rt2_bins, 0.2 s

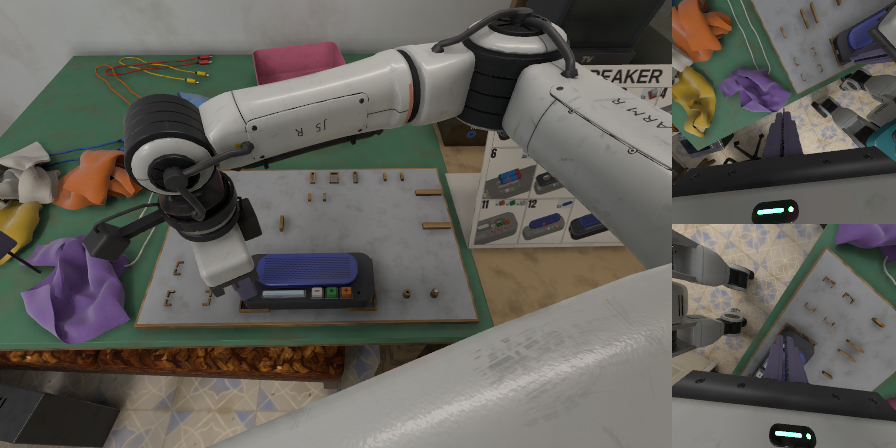R 372 25 83, 0 0 -100, 99 11 0, 5. L 435 246 228, 0 0 -100, -63 -78 0, 2. Base. Head -21 54. Camera 138 -25 514, 55 -21 -81, -35 -94 0

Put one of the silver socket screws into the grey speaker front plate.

0 128 129 124 128 129 129 255 128 128 128 128 128 128 255 128 128 128 128 128
